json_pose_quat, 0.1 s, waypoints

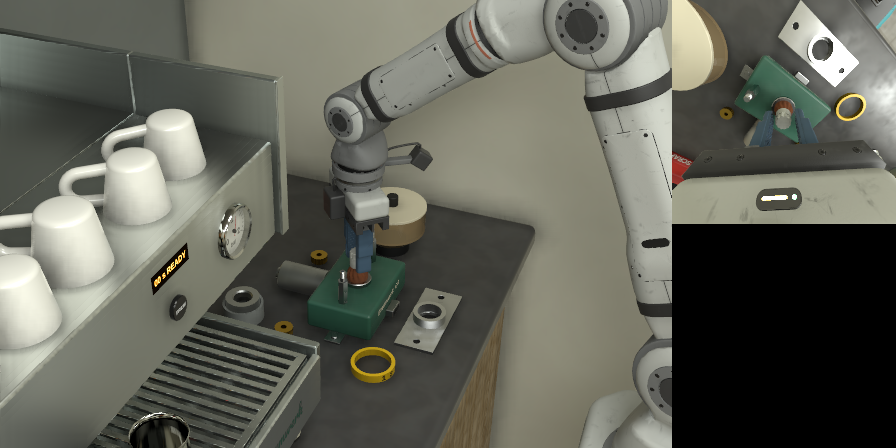R 516 -149 87, 0 0 -100, -66 75 0, 31. Base. Camera 121 906 864, 32 -78 -54, -93 -37 0
{"arm": {"position": [0.516, -0.149, 0.087], "rotation": [0.003, 0.351, -0.936, 0.002], "gripper": 0.031}, "base": [0.000, 0.000, 0.000]}

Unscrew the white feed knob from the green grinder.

{"arm": {"rotation": [0.003, 0.208, -0.978, -0.001]}, "base": [-0.001, 0.000, 0.001]}
